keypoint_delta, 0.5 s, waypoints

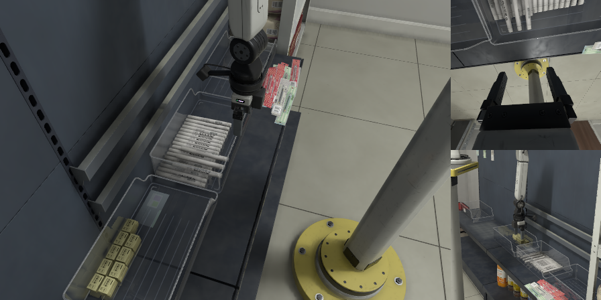R 45 521 553, -1 100 1, 31 0 95, 68. Camera 719, 1 75 66, 100 -1 0

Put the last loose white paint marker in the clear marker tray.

R508495495501499499501499499
